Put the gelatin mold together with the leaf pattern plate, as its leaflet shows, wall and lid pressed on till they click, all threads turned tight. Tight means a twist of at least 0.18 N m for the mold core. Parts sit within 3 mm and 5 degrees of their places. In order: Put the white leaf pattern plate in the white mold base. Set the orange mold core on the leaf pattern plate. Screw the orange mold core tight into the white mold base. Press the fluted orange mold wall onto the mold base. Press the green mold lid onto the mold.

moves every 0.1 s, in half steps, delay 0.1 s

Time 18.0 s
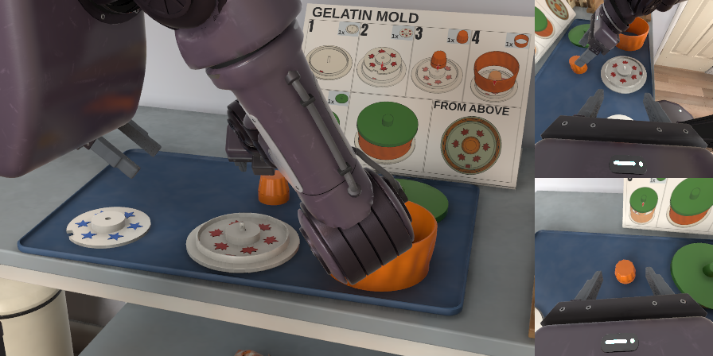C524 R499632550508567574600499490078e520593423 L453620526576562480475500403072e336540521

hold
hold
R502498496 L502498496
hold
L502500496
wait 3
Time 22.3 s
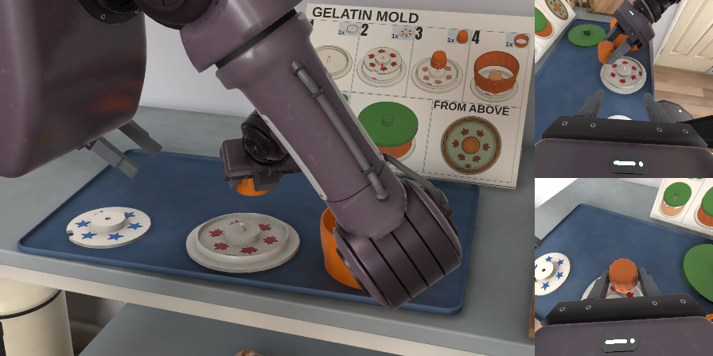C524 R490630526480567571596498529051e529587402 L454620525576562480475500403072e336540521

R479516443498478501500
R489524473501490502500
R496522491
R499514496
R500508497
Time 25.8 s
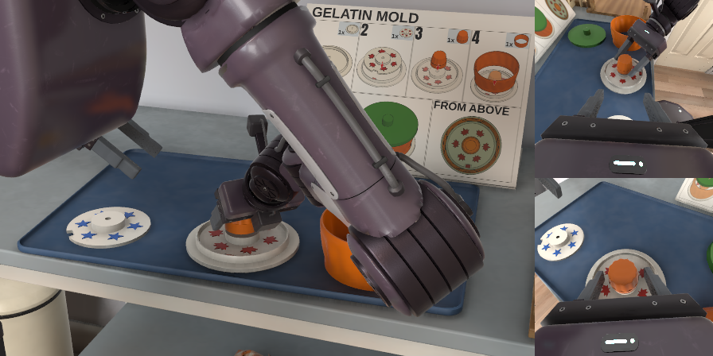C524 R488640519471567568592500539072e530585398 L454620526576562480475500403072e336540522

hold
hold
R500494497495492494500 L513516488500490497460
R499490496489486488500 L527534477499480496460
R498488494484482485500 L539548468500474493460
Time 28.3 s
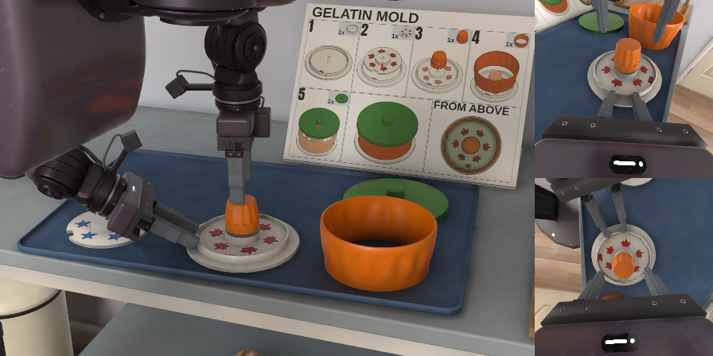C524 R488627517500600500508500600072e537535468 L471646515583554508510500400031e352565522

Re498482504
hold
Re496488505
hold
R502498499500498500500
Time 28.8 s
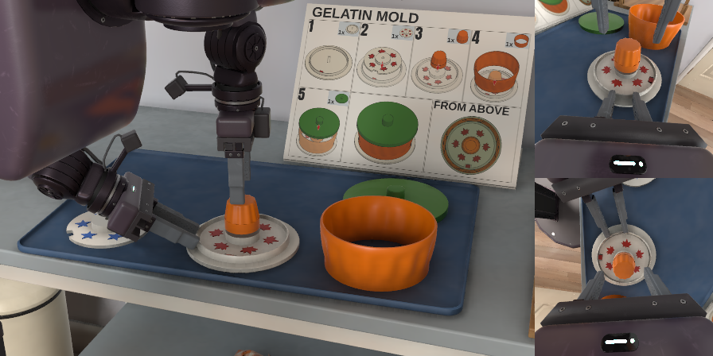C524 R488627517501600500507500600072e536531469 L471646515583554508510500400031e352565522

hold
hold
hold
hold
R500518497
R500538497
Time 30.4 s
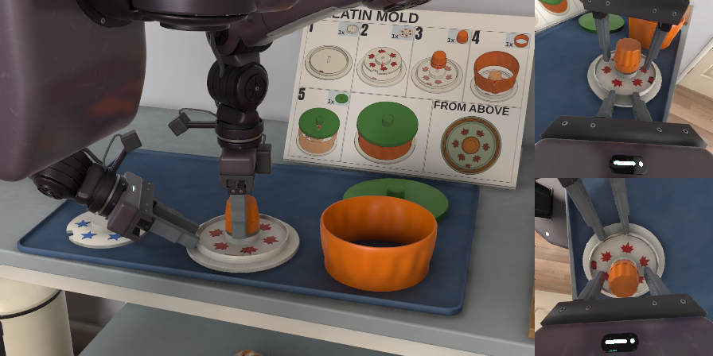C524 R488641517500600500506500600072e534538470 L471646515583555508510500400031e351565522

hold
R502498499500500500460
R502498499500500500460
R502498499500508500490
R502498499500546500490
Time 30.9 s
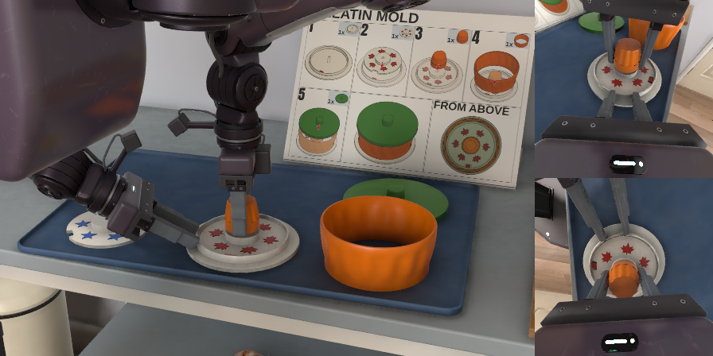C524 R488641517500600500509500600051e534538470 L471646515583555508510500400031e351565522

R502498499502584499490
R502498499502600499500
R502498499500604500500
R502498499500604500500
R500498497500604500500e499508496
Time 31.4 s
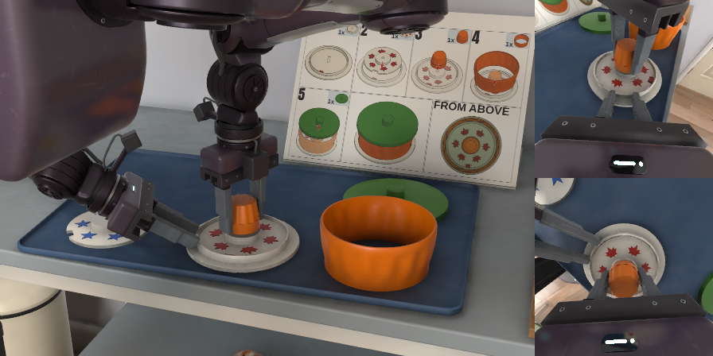C524 R488641517500600500579500562051e535544468 L471645515583555508510500400031e351565522

R500498497500604500500e497500500
R500498497500604500500e498498501
R500498497500604500500e498504501
R500498497499604498500e496498505
R499498498500604500500
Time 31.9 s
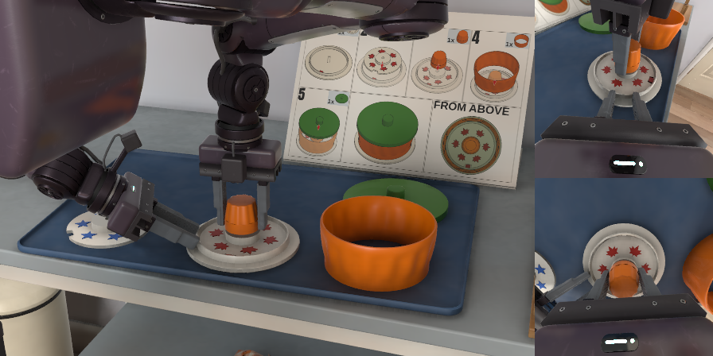C524 R488641517500600500591500457051e535546467 L471646515583555508510500400031e352565522

R499498498500604500500e497500502
R499498498500604500500e496496505
R499498498500604500500e496494505
R499498498500604500500
R499498498500604500500e497502502
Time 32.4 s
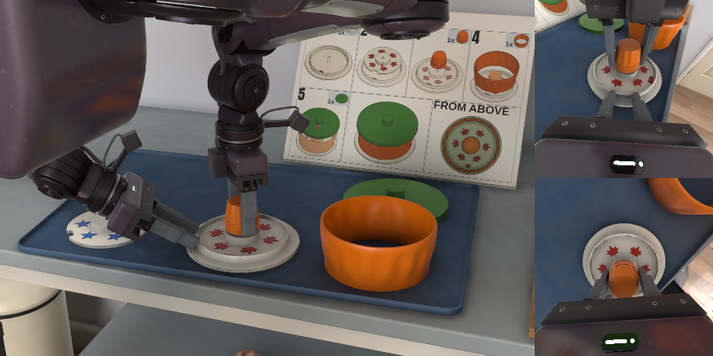C524 R489641517500600500523500403051e535545467 L471645515583555508510500400031e352565522

R499500498500604500500e498498504
R499498498500604500500e496496505
R499498498500604500500e497502502
R498498501500604500500e497500502
R500498500500604500500e498502501
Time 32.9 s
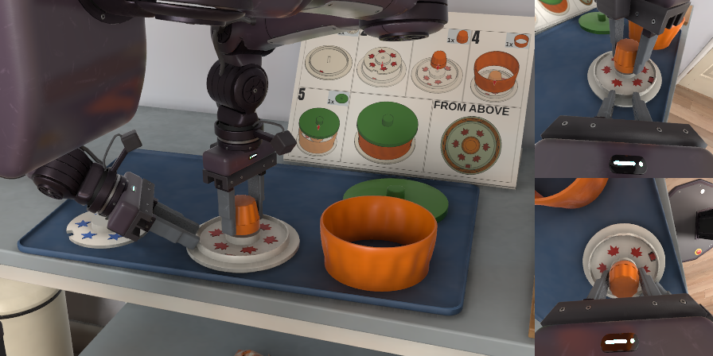C524 R488642516501600500430500428051e535546467 L471645515583555508510500400031e352565522

R500498500500604500500e496496505
R500498500500604500500
R500498500500598500500e499514496
R499498498501560502500
R500498500500520500500
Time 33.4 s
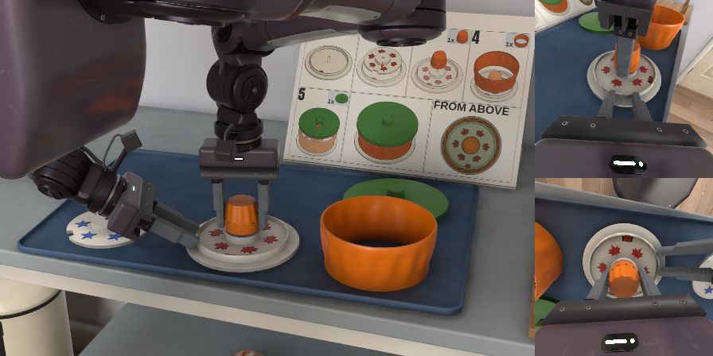C524 R488642517500600500401500516051e535548466 L471646515583555508510500400031e352565522

hold
hold
R500498500500500500511
hold
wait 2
R500498497
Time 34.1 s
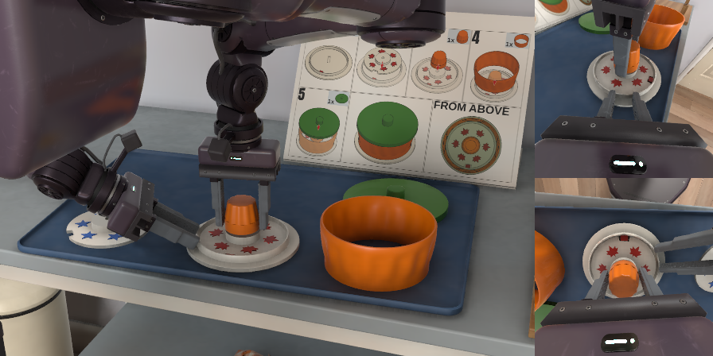C524 R488641517500600500402500517061e535548466 L471646515583555508510500400031e352565522

hold
R502500496500492500500
R500500497500456500500
R500500497501416502500
R500500500501398502500e498472511
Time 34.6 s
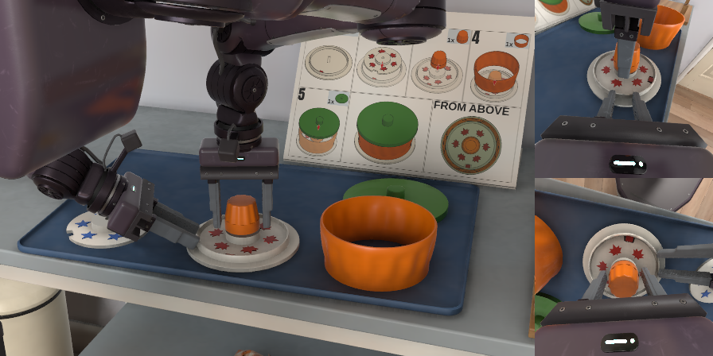C524 R488642517500600500400500494062e535547467 L471646515583555508510500400031e352565522

R502498499500396500500
R502498499500396500500
R500500497500396500500
R499498498500396500500e492472513
R502498499500396500500
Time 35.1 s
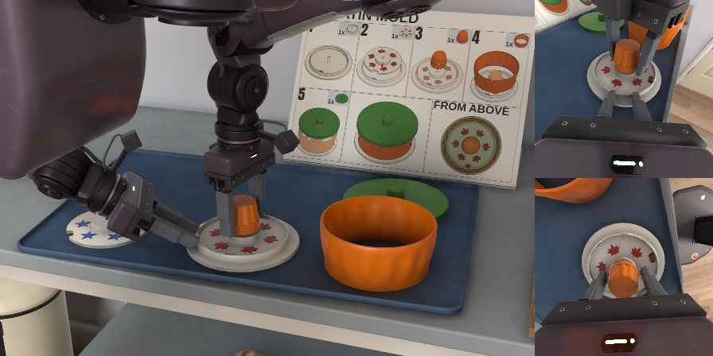C524 R488642517500600500452500412062e534540469 L471646515583555508510500400031e352565522

R502498499500396500500e488466517
R500500497500396500500
R499498498500396500500
R500498497500398500500
R502498499501398502500e488468514
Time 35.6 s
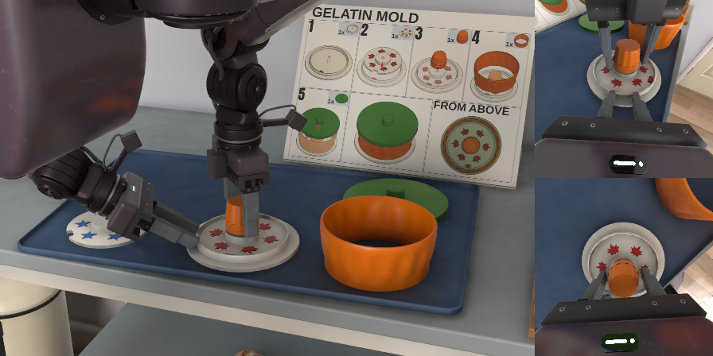C524 R488641517500600499548499412062e531531473 L471646515583555508510500400031e352565522

R502500499501396502500
R500500497500396500500
R500498497500396500500e489482508
R500498500500396500500e494490505
R502500499500396500500e497498502
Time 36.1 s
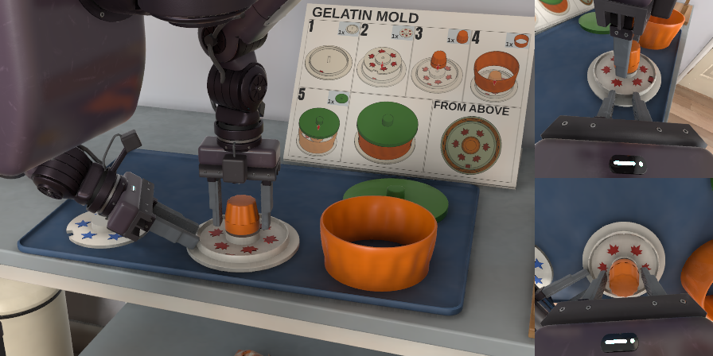C524 R488641517500600500600500494062e528523476 L471646515583555508510500400031e352565522

R500500497500396500500e498502501
R502498499500396500500e500504500
R502500499500396500500e498500501
R502500499500398500500e498502501
R500498497500398500500e500504500
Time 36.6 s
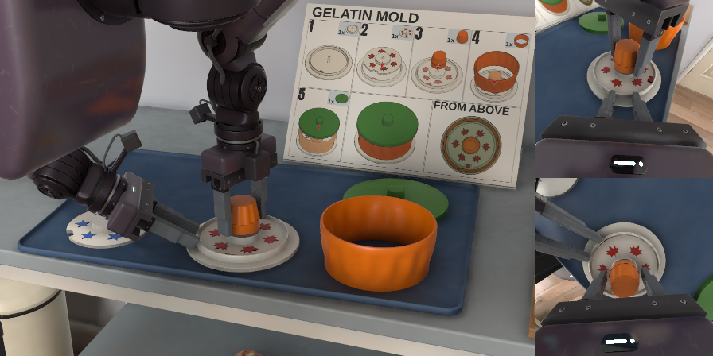C524 R488642517501600500559500581062e527523476 L471646515583555508510500400031e352565522

R500500497498402501500e497500502
R500500497498440501500
R500498500501480502500
hold
R500500497500500500460
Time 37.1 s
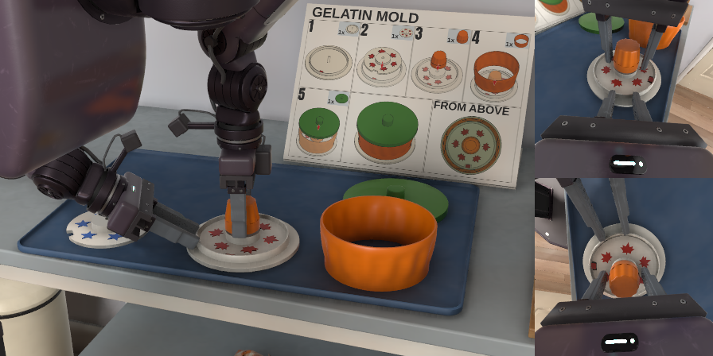C524 R488642517500600500506500600062e527522476 L471646515583555508510500400031e352565522

R500500497500502500460
R500498497500502500460
hold
R502500499500500500460
R500500497500500500490
R500500497500506500490
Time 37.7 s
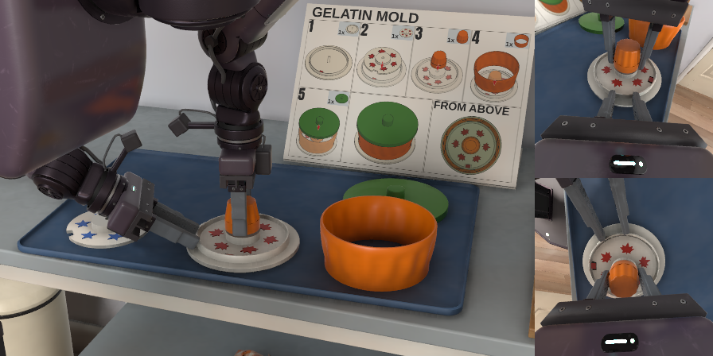C524 R488641517500600500507500600051e527522476 L471646515583555508510500400031e352565522

R500500497500544500490
R500500497500584500500
R500500497500600500500
R500500497500604500500
R500500497500604500500
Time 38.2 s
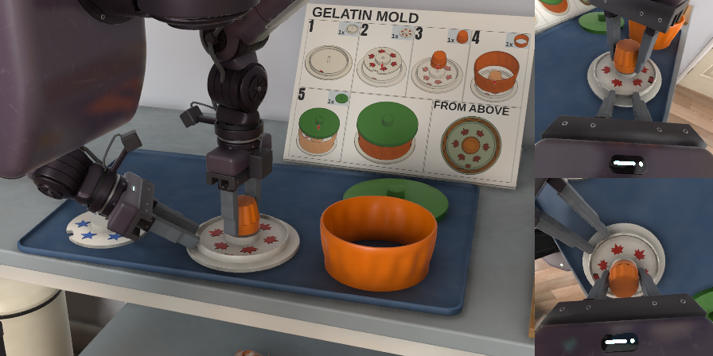C524 R488642517500600500557500582051e530527474 L471646515583555508510500400031e352565522

R500500497500604500500
R500500497500604500500
R500500497500604500500
R500500497500604500500e502526493
R500500497500604500500
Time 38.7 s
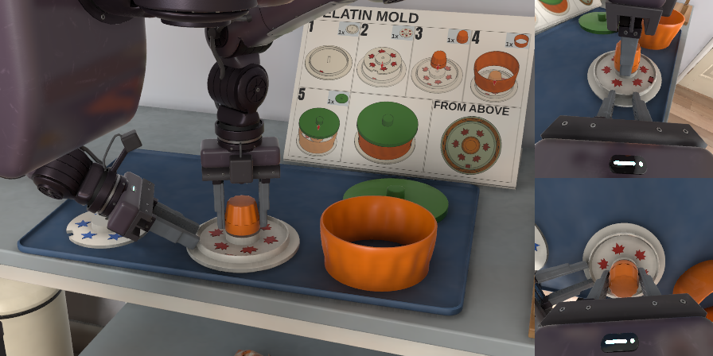C524 R488642517500600500600500497051e534537470 L471646515583555508510500400031e352565522

R500500497500604500500
R499500498500604500500
R499500498500604500500
R499500498500604500500
R499500498500604500500e497510500
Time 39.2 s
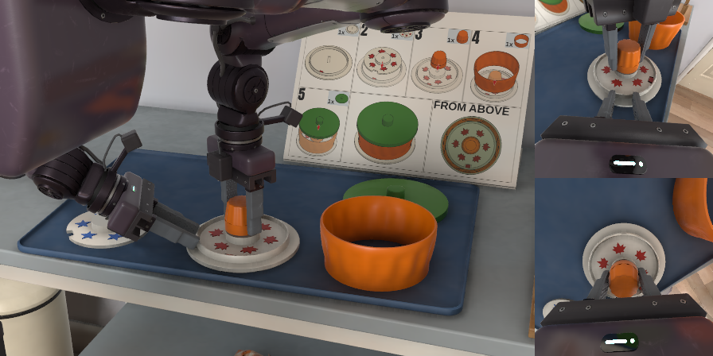C524 R488642517500600500550500414051e535545467 L471646515583555508510500400031e352565522

R499500498500604500500e498502501
R499500498500604500500e496498505
R499500498500604500500e497502502
R499500498500604500500e497500502
R499500498500604500500e497502502
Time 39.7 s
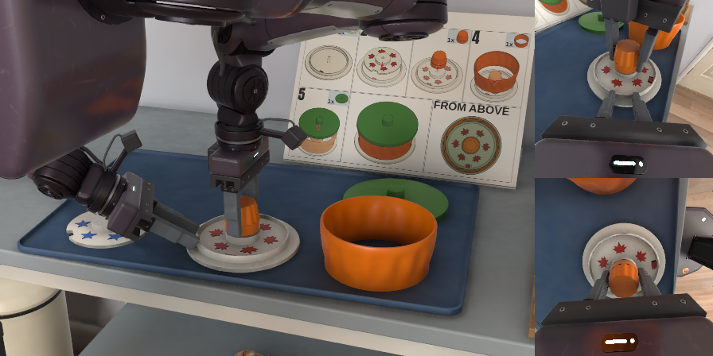C524 R488642517500600500454500411051e535546467 L471646515583555508510500400031e352565522

R499500498500604500500e498502501
R499500498500604500500e498502501
R500500500500604500500e497500502
R500500500500596500500e498500501
R500500500500560500500
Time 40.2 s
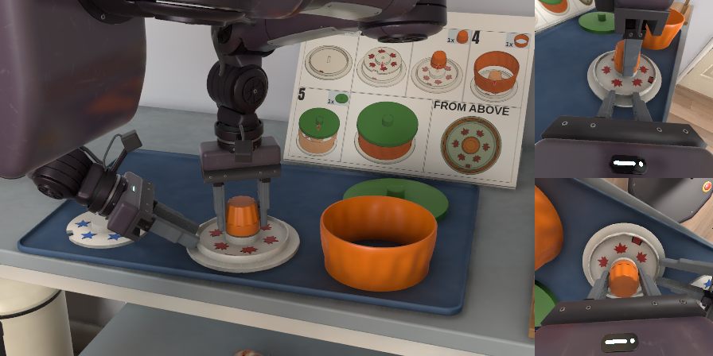C524 R488642517500600500400500491051e535546467 L471646515583555508510500400031e352565522

hold
hold
hold
R500500500500500500511
hold
hold
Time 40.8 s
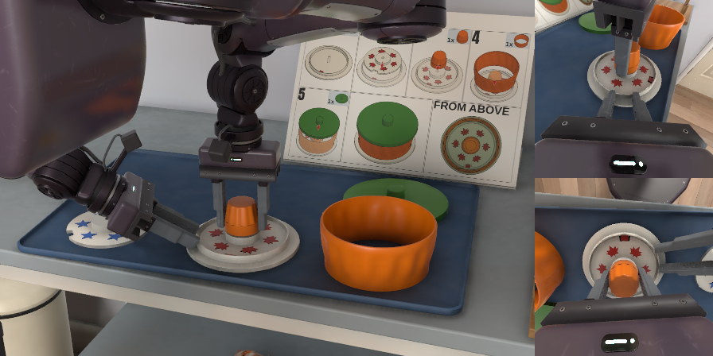C524 R488642517500600500402500518051e535547467 L471646515583555508510500400031e352565522

hold
hold
hold
R500498497500476500500
R500498497500434500500
R500498497500404500500e498472511
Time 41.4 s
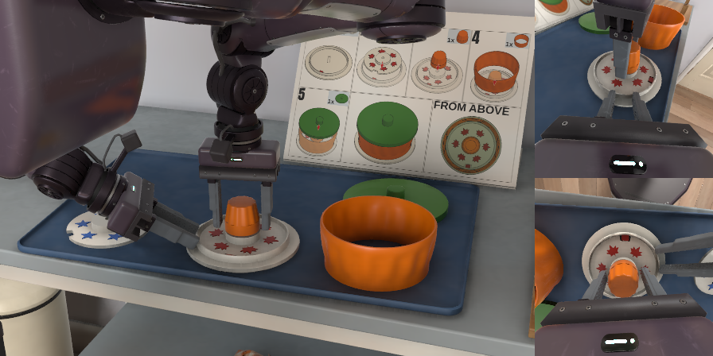C524 R488642517500600500401500510062e535546467 L471646515583555508510500400031e352565522

R500500497500396500500
R502500499500396500500
R502498499500396500500e494472512
R499498498500396500500
R499500498500396500500e489466516
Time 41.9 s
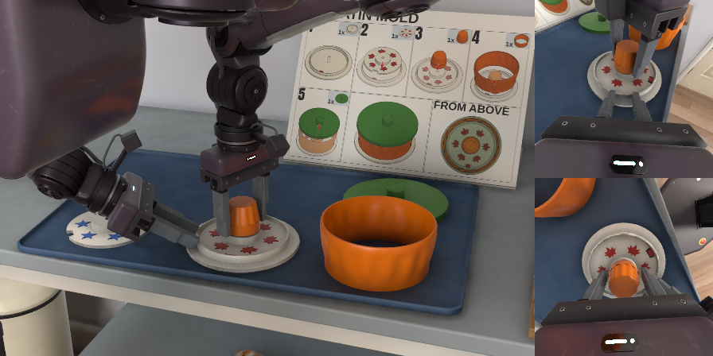C524 R488642517501600500435500424062e534539470 L471646515583555508510500400031e352565522

R500500497500396500500
R502498499500396500500
R502498499498396501500
R502498499498396501500e482466516
R502500499500396500500
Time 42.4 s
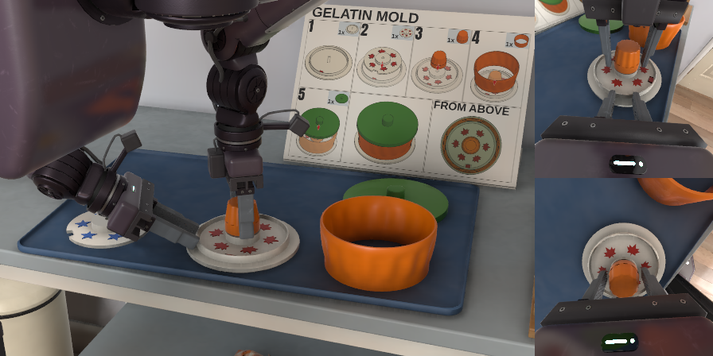C524 R488642517500600500530499405062e531530473 L471646515583555508510500400031e352565522

R500500497501396502500
R500498497501396502500e492482506
R502498499500398500500e492486506
R500500497500396500500e495496504
R499500498500396500500e500508500
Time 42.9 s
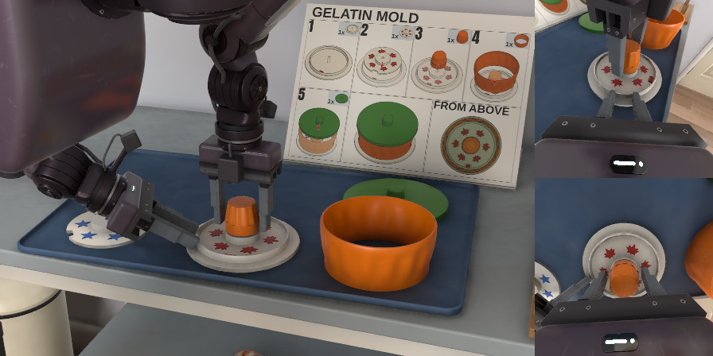C524 R488642517500600500596500474062e527523476 L471646515583555508510500400031e352565522

R500498500500396500500e500508500
R503500498500398500500e498500501
R502498499501398502500e500496500
R500498497500396500500e498498501
R500500497500394500500e498500501
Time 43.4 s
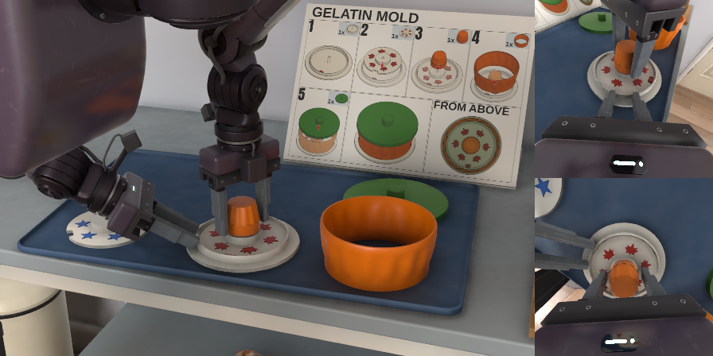C524 R488642517500600500574500567062e527523476 L471646515583555508510500400031e352565522

R502500499500396500500e500506500
R502498499500420500500
R500498497500462500500
R499500498
hold
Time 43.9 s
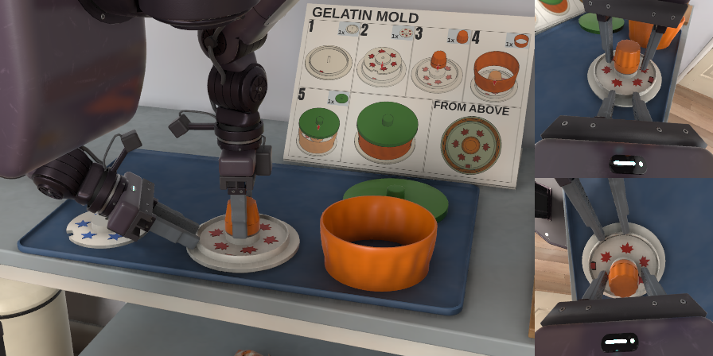C524 R488642517501600500506500600062e527522476 L471646515583555508510500400031e352565522

R500500497500502500460
R502498499500502500460
R502498499500500500460
hold
hold
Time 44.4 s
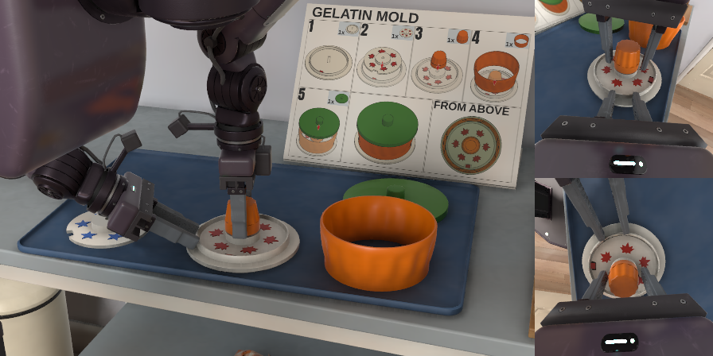C524 R488642517501600500507500600062e527522476 L471646515583555508510500400031e352565522

R499500498501500502460
R499500498501500502490
R499500498500500500490
R499500498500524500490
R499500498501566502500
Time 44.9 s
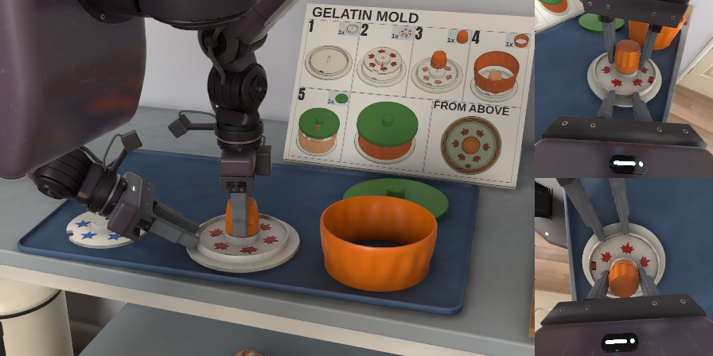C524 R488642517501600500507500600050e526522476 L471646515583555508510500400031e352565522

R499500498500596500500
R499500498500604500500
R499500498501604502500
R499500498500604500500
R499500498500604500500
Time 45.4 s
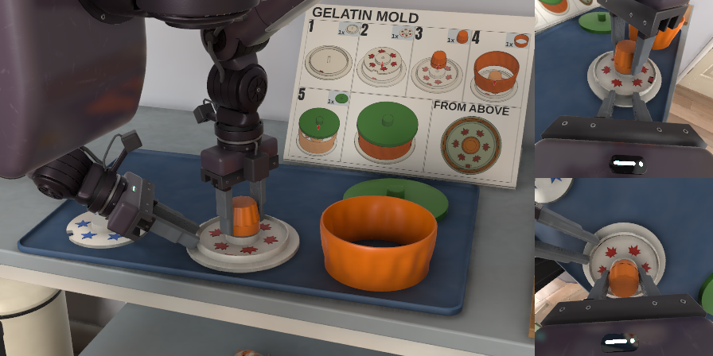C524 R488642517500600500578500562050e531531473 L471646515583555508510500400031e352565522

R499500498502604499500
R499500498502606499500
R500500500500604500500
R502500499500604500500
R500500497502604499500e503524490
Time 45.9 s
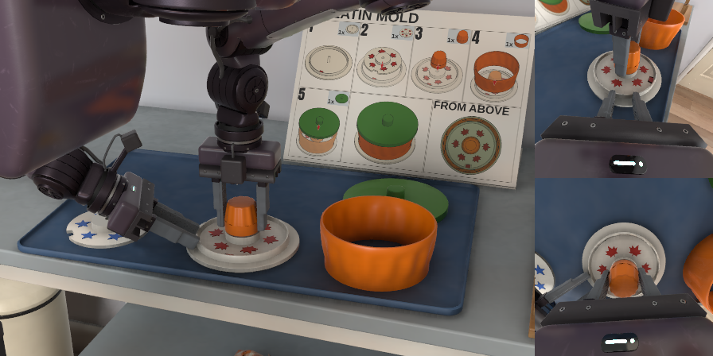C524 R488642517500600499594500467050e534540469 L471645515583555508510500400031e352565522

R500500497502604499500
R500500497500604500500
R500500497500604500500
R500500497500604500500e497506502
R499500498500604500500
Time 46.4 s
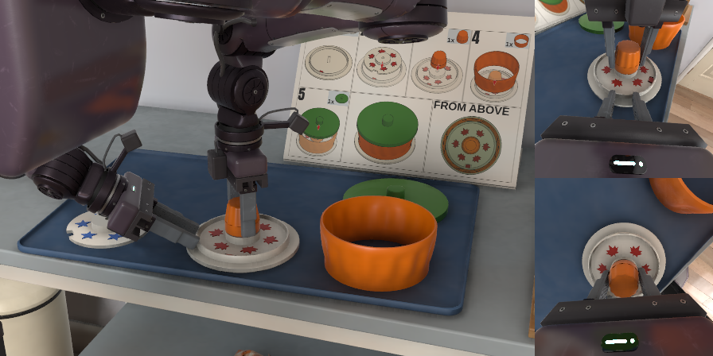C524 R488642517500600500513500401050e535547466 L471646515583555508510500400031e352565522

R499500498500604500500e496496505
R500500497500604500500
R500500497500604500500e497500502
R500500497500604500500e497502502
R500500497500604500500e498496504
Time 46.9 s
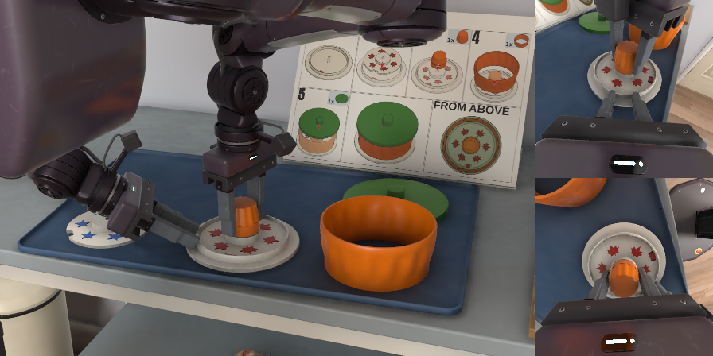C524 R488642517500600500430500429050e535547466 L471646515583555508510500400031e352565522

R500500497500604500500
R500500497500604500500e497502502
R500500497500580500500
R500500497500538500500
hold
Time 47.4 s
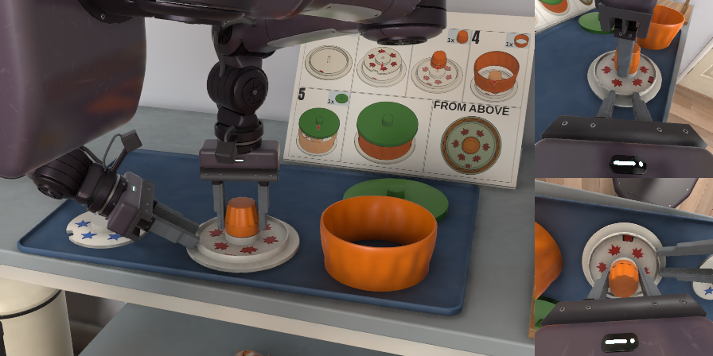C524 R488642517500600500401500513050e535547466 L471646515583555508510500400031e352565522

hold
R500500497500500500512
hold
hold
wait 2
R500498500
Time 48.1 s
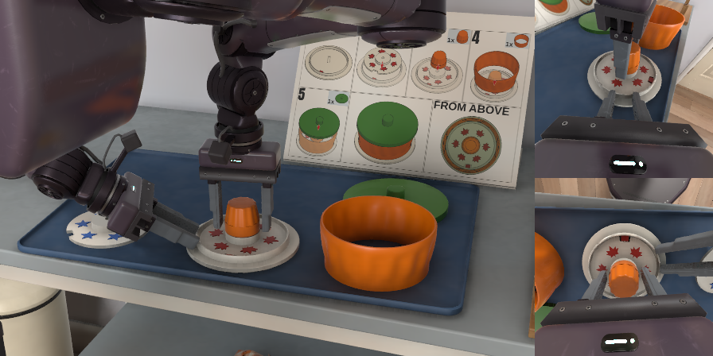C524 R488642516500600500402500517062e535548466 L471646515583555508510500400031e352565522

R500498500500492500500
R500498500500454500500e497482510
R500500500500416500500
R502498499500400500500
R500498497500396500500e495470514
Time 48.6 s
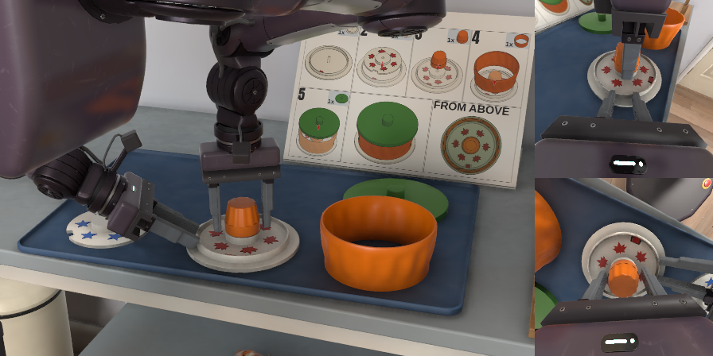C524 R488642517500600500403500474062e534545468 L471646515583555508510500400031e352565522

R500498500500396500500
R502500499500396500500
R500500497500396500500
R500498497500398500500e489466516
R502498499500398500500
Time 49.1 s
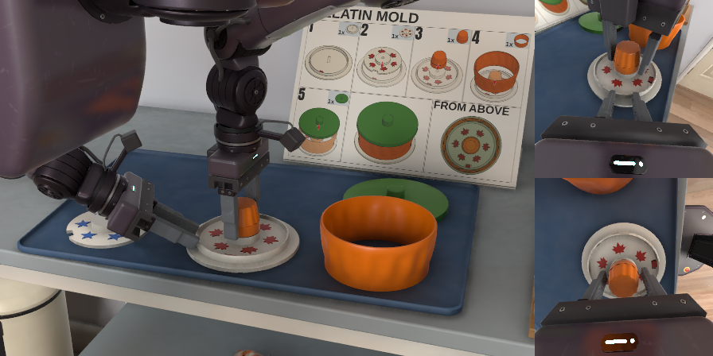C524 R488642517500600500470500405062e533537471 L471646515583555508510500400031e352565522

R500498500500396500500
R500500500500396500500
R500500497498396501500e484470512
R500498497498396501500
R500498500501396502500
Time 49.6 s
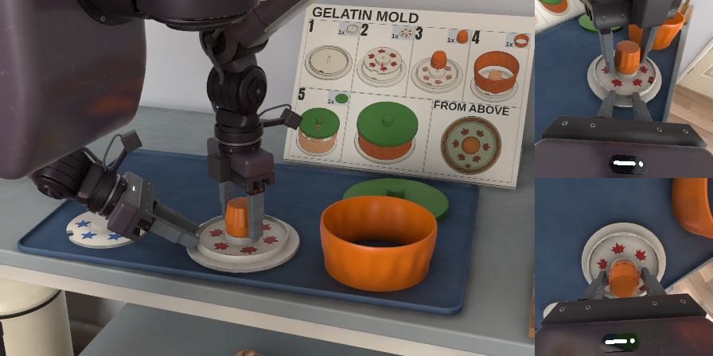C524 R488642517501600499565499424062e530528474 L471646515583554508510500400031e352565522

R502498499501396502500e492480506
R500498497500396500500e495494504
R502500499500396500500e495498504
R502500499500396500500e497500502
R502498499500396500500e500504500
